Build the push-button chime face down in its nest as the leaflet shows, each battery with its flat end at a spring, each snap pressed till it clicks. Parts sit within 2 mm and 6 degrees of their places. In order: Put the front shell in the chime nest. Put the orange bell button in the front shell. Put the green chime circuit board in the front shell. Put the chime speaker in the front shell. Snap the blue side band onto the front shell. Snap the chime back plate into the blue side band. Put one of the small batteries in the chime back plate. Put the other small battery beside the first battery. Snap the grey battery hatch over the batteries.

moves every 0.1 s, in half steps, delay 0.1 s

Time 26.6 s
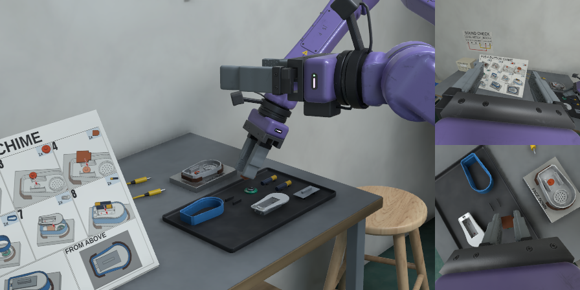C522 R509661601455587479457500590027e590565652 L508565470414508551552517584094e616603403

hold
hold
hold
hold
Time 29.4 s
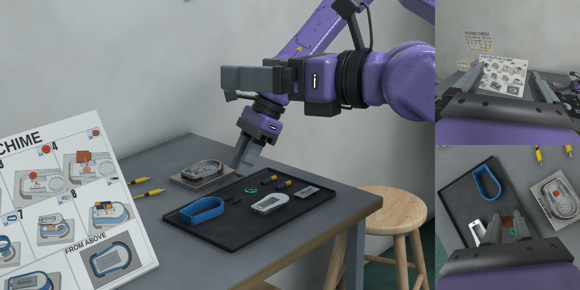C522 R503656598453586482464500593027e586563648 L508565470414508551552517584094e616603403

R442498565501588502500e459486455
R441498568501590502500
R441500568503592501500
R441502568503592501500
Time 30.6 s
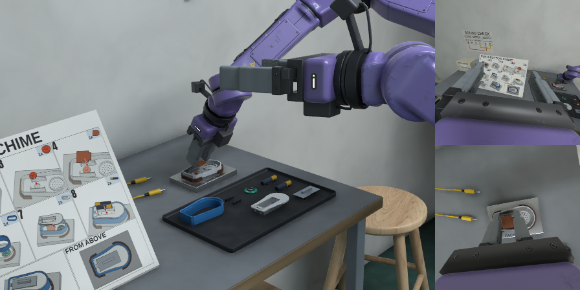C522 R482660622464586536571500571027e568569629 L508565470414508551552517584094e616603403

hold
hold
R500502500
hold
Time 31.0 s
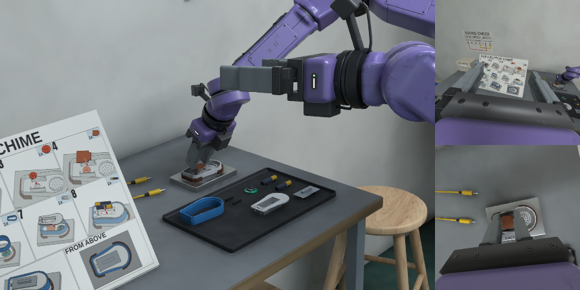C522 R482661622464586537571500570027e568569629 L508565470414508551552517584094e616603403

hold
R500502500
R500504500
R500506500500502500500
R500508500
R500508500
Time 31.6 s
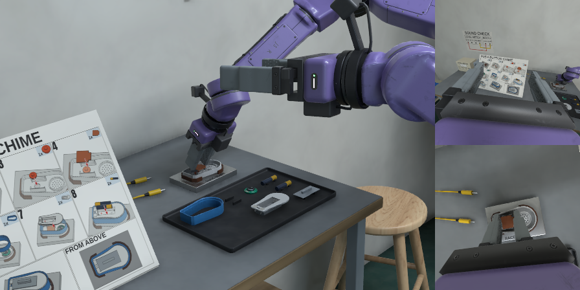C522 R482662622464586537572500570027e567570629 L508565470414508551552517584094e616603403

R500508500
R500506500
hold
hold
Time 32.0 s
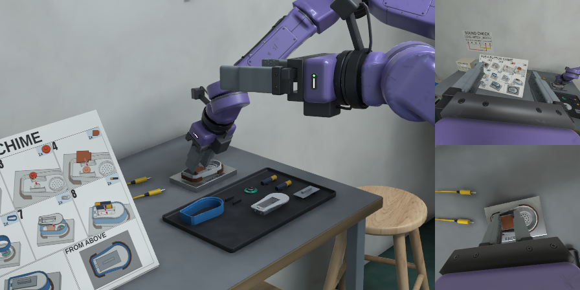C522 R482663622464586537572500569027e567571628 L508565470414508551552517584094e616603403

R500502500500500500510
R500502500500500500506
hold
hold
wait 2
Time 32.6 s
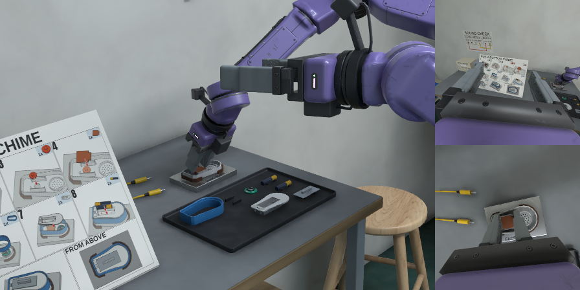C522 R482663622464586537572500569033e567571628 L508565470414508551552517584094e616603403

R500496500
R500472500
R502450499500498500500
R506450495500490500500
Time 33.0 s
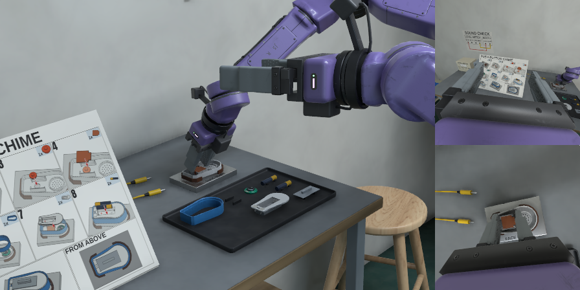C522 R482660622464586537572500570033e568569629 L508565470414508551552517584094e616603403

R515466489499480498490
R529486477499460498500
R544496466499440498500
R556498456499424498500
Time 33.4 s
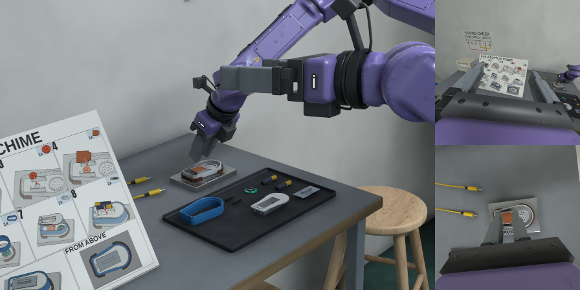C522 R485656619459586530559500581023e572565634 L508565470414508551552517584094e616603403

R562498448499416498500
R567500446499414498500e558482557
R567500446499414498500
R567502446499412498500
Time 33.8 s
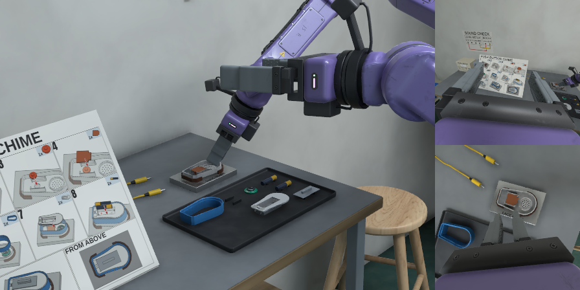C522 R495656612451586510518499598023e581561643 L508565470414508551552517584094e616603403

R567504446497414499500
R565510449497420499500
R558516455497428499500
R545524465500444500500
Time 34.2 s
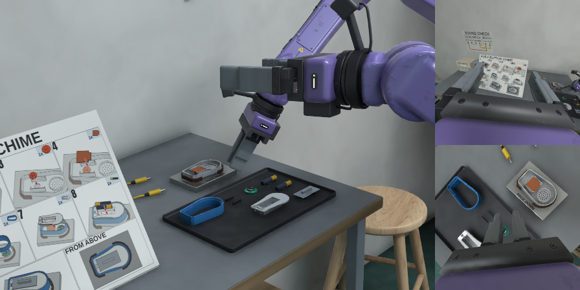C522 R505657604452587488475500597023e588562650 L508565470414508551552517584094e616603403

R533530476500460500500
R518528487500476500500
R510522493
R504514498
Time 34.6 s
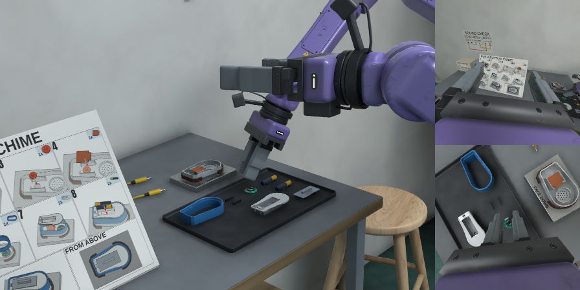C522 R509661601455587480458499591023e589564651 L508565470414508551552517584094e616603403

hold
hold
hold
hold
R500512500
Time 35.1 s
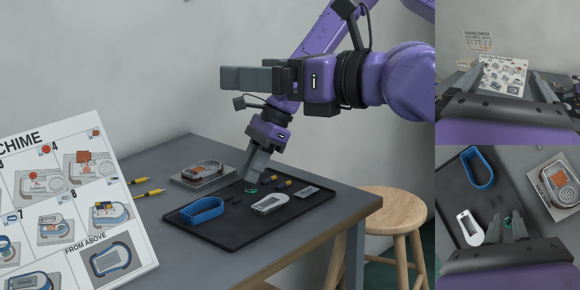C522 R509662601455587479458500591023e589564651 L508565470414508551552517584094e616603403

R500524500
R500530500
R500526500
R500518500
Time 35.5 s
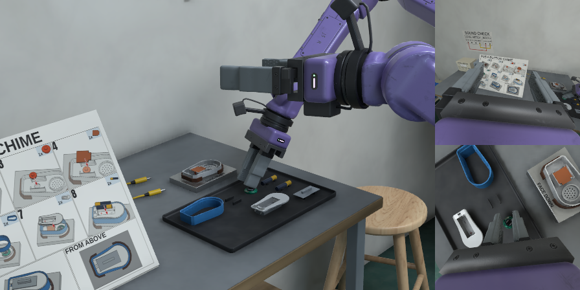C522 R509666601455587479458500591023e588566651 L508565470414508551552517584094e616603403

R500512500
hold
hold
hold
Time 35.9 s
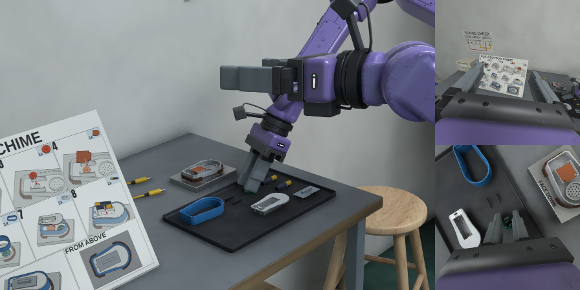C522 R509668601455587479458500591023e587567651 L508565470414508551552517584094e616603403

R500500500499500498488
hold
hold
hold
hold
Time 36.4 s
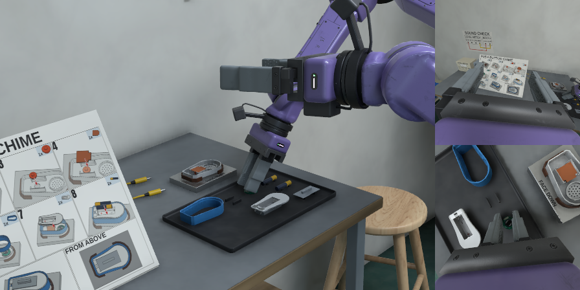C522 R509668601456587479458500591022e587567651 L508565470414508551552517584094e616603403

hold
hold
R500500500500500500495
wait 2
R500468500
R499440503
R492436511
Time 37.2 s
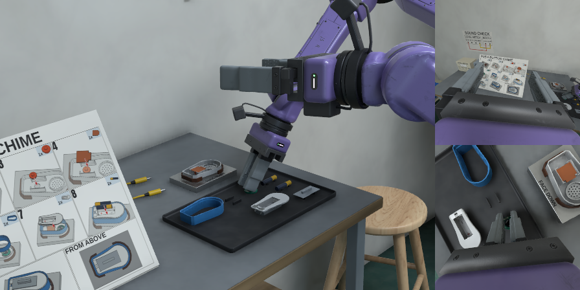C522 R509667601456587479458500591015e587567651 L508565470414508551552517584094e616603403

R482452522
R462476547500498500500
R440490570
R427498588
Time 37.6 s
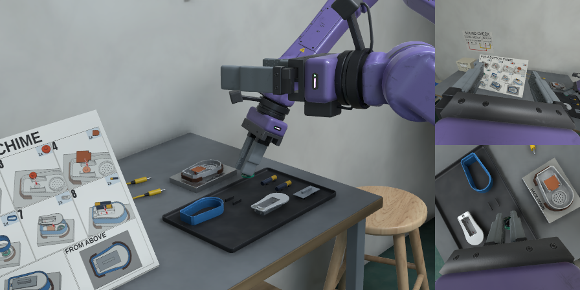C522 R506658605456587479457500590015e590565653 L508565470414508551552517584094e616603403

R422500597
R427502592
R433502583500498500500
R449504564
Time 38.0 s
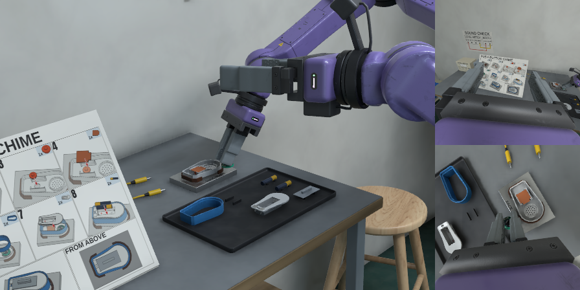C522 R494658619456587478457501590015e588572654 L508565470414508551552517584094e616603403

R462506547
R479510526
R491512513
R495508504
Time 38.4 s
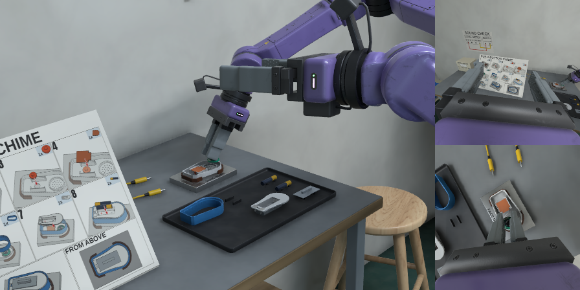C522 R488660626456587478456501590015e586576653 L508565470414508551552517584094e616603403

hold
hold
hold
R496504497
R492508497
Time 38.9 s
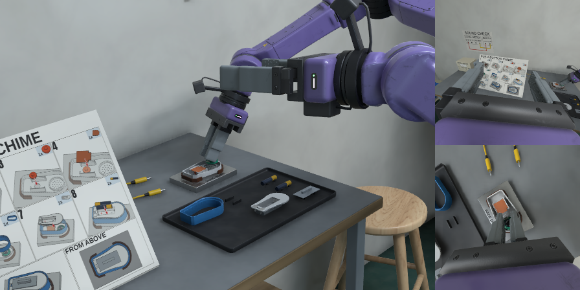C522 R488660626456587478456500590015e586576653 L508565470414508551552517584094e616603403

R492512497
R495512498
R497512499
R500512500
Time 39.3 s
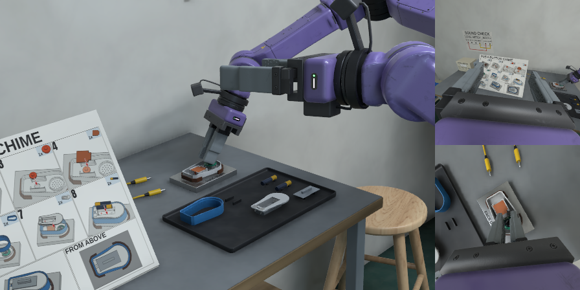C522 R487662626456587478456501590015e585577652 L508565470414508551552517584094e616603403

R500510500
R500510500
hold
hold
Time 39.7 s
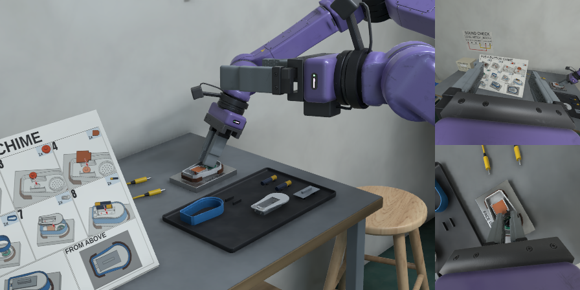C522 R487664626456587478456500590015e584578652 L508565470414508551552517584094e616603403

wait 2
R500502500
R500502500500500500510
R500500500500500500504
hold
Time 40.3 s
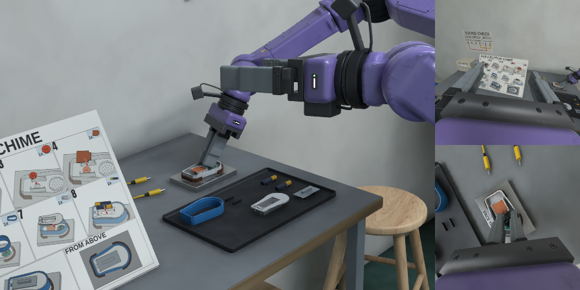C522 R487664626456587478456500590026e584578652 L508565470414508551552517584094e616603403

R500500500
R500494500
R500472500
R501450497500500500540
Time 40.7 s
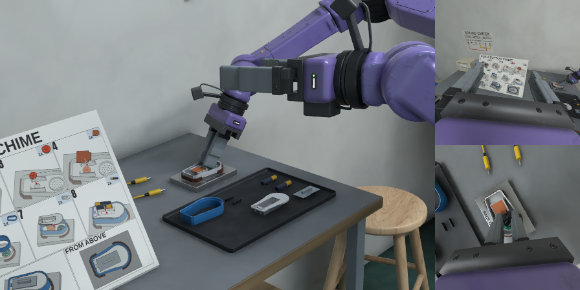C522 R487664626456587478456500590019e585578652 L508565470414508551552517584094e616603403

R499452485500498500540
R502468466500494500540
R502486430498486501515
R502494397499480503500
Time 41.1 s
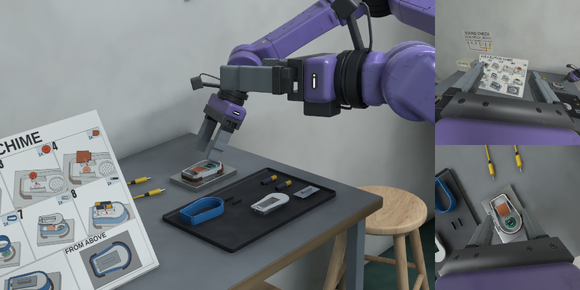C522 R487657623456587478455500589065e585575652 L508565470414508551552517584094e616603403

R503498370497474504500
R504498359498472505500e463490464
R505500356497470504500e461490459
R505502356495470504500
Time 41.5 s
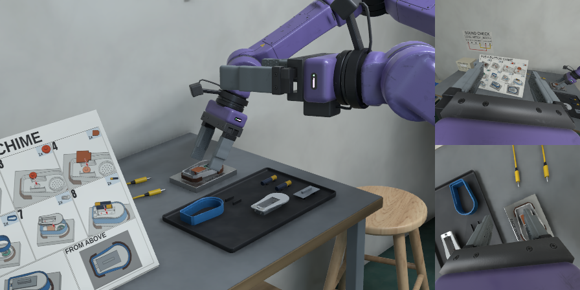C522 R487657604458586471444500583064e580573647 L508565470414508551552517584094e616603403

R505506365495472504500
R504510378495476504500
R505516407497480504500
R504518434
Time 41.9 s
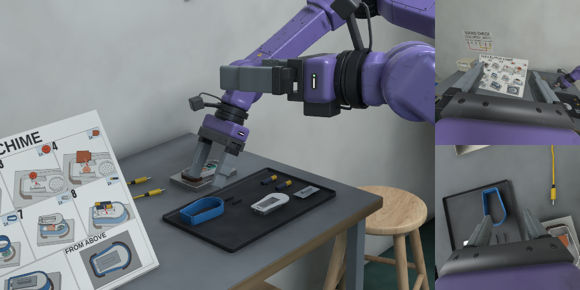C522 R488658584461585464432500574064e574574640 L508565470414508551552517584094e616603403

R503520463498492501500
R500518482
hold
hold
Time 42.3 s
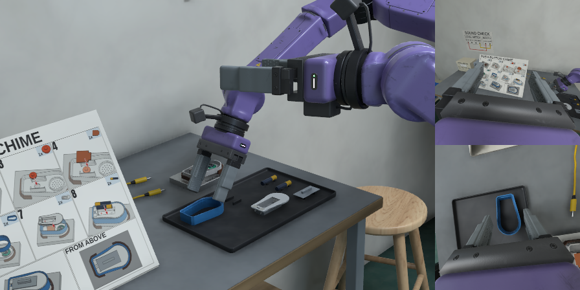C522 R488660577462584461429500570064e572576639 L508565470414508551552517584094e616603403

hold
hold
R500514500
R500526500
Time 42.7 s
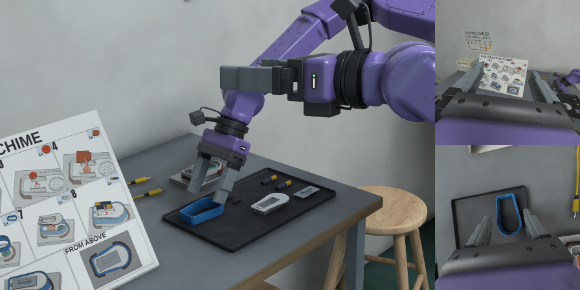C522 R488661577462584461429500570064e572576638 L508565470414508551552517584094e616603403

R500532500
R500528500
R500518500
R500512500
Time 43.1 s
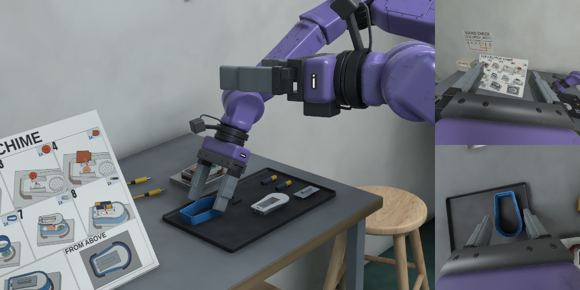C522 R488666577462584461429501570064e571579638 L508565470414508551552517584094e616603403

hold
hold
hold
R501500502500500500479
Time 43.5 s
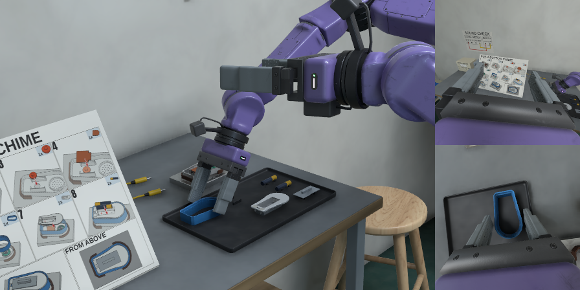C522 R488667577462584461429500570064e571579638 L508565470414508551552517584094e616603403

hold
hold
hold
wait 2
R500468500
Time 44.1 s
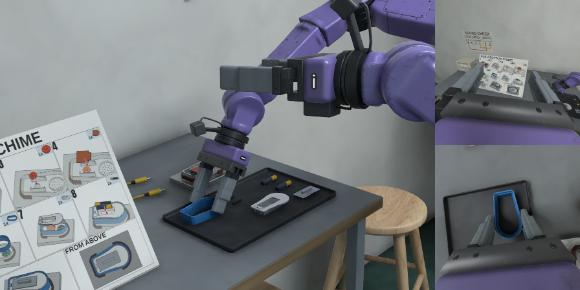C522 R488667577462584461429500570054e571579638 L508565470414508551552517584094e616603403

R501440502
R500434513
R501452530
R499474567
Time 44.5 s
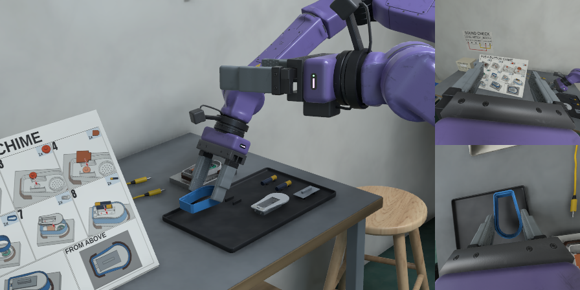C522 R488658579462584461429500570054e573575640 L508565470414508551552517584094e616603403

R497490601
R496498626
R496500637500498500500
R498500640e540520543
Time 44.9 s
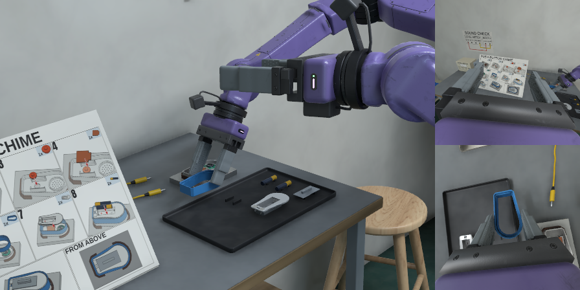C522 R487657595462584461429500570054e579578648 L508565470414508551552517584094e616603403

R497500639
R497502630
R498504616
R497504592
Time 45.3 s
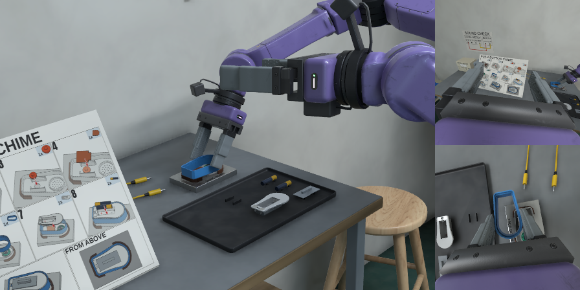C522 R487657616462584461428500569054e584581653 L508565470414508551552517584094e616603403

R499508567
R498508538
R500512518
hold
